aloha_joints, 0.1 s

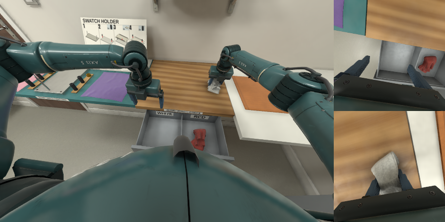R joints 82 15 -87 34 -100 73 -157, 680 -210 854, 19 -1 -98, -5 -100 0, 43. L joints 95 40 -95 116 -93 85 -107, 414 126 931, 10 -1 -100, -6 -100 0, 105. Torso joints 361. Base. Camera 104 9 1282, 62 8 -78, 12 -99 0
[1.658, 0.699, -1.662, 2.022, -1.619, 1.477, -1.872, 0.95, 1.423, 0.257, -1.511, 0.592, -1.744, 1.283, -2.743, 0.39, 0.361, 0.000, 0.000, 0.000]

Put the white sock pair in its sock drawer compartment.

[1.663, 0.851, -1.656, 2.031, -1.612, 1.489, -1.996, 0.95, 1.423, 0.257, -1.511, 0.593, -1.744, 1.283, -2.742, 0.33, 0.360, 0.000, 0.000, 0.000]
